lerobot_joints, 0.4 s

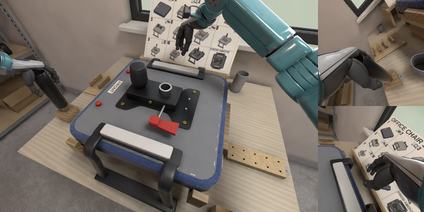R joints 96 27 -57 67 60 -77 33, 714 -176 281, -1 18 -98, 100 7 0, 27, tips 15 26 124, 24 68 125, 6 68 125. L joints 86 52 -61 74 77 -64 -2, 668 359 192, 0 -1 -100, -94 33 0, 68, tips 15 -5 124, 23 -88 125, 7 -88 125. Torso joints 191. Base. Camera 198 -11 541, 66 -9 -75, -14 -99 0
{"right_j1.pos": 96.2, "right_j2.pos": 27.0, "right_j3.pos": -57.4, "right_j4.pos": 67.2, "right_j5.pos": 60.5, "right_j6.pos": -76.9, "right_j7.pos": 32.7, "right_grip.pos": 28, "right_thumb_x.pos": 15.1, "right_thumb_y.pos": 25.9, "right_thumb_z.pos": 124.2, "right_index_x.pos": 24.1, "right_index_y.pos": 67.6, "right_index_z.pos": 125.1, "right_middle_x.pos": 6.2, "right_middle_y.pos": 67.8, "right_middle_z.pos": 125.1, "left_j1.pos": 86.1, "left_j2.pos": 52.2, "left_j3.pos": -60.8, "left_j4.pos": 73.6, "left_j5.pos": 77.0, "left_j6.pos": -64.2, "left_j7.pos": -2.3, "left_grip.pos": 71, "left_thumb_x.pos": 14.9, "left_thumb_y.pos": -5.0, "left_thumb_z.pos": 124.0, "left_index_x.pos": 23.5, "left_index_y.pos": -88.4, "left_index_z.pos": 125.3, "left_middle_x.pos": 6.5, "left_middle_y.pos": -88.4, "left_middle_z.pos": 125.1, "t1.pos": 191.1, "forward.pos": 0.0, "left.pos": 0.0, "turn_left.pos": 0.0}

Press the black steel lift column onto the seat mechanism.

{"right_j1.pos": 96.2, "right_j2.pos": 27.0, "right_j3.pos": -57.4, "right_j4.pos": 67.2, "right_j5.pos": 60.5, "right_j6.pos": -76.8, "right_j7.pos": 32.7, "right_grip.pos": 28, "right_thumb_x.pos": 15.0, "right_thumb_y.pos": 25.6, "right_thumb_z.pos": 124.0, "right_index_x.pos": 24.0, "right_index_y.pos": 68.0, "right_index_z.pos": 125.1, "right_middle_x.pos": 6.2, "right_middle_y.pos": 67.9, "right_middle_z.pos": 125.1, "left_j1.pos": 85.4, "left_j2.pos": 52.2, "left_j3.pos": -60.8, "left_j4.pos": 73.5, "left_j5.pos": 76.8, "left_j6.pos": -63.4, "left_j7.pos": -2.4, "left_grip.pos": 68, "left_thumb_x.pos": 14.9, "left_thumb_y.pos": -8.4, "left_thumb_z.pos": 123.9, "left_index_x.pos": 23.5, "left_index_y.pos": -86.0, "left_index_z.pos": 125.3, "left_middle_x.pos": 6.6, "left_middle_y.pos": -85.9, "left_middle_z.pos": 125.1, "t1.pos": 191.1, "forward.pos": -0.2, "left.pos": -0.1, "turn_left.pos": 0.0}
